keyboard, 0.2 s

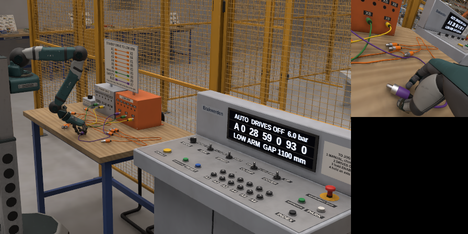R -574 958 2886, 15 93 34, 97 -6 -25, 16, tips 15 25 124, 16 68 126, 6 44 74. Base. Camera 1824, 0 28 96, 100 -2 0

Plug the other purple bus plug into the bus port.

-
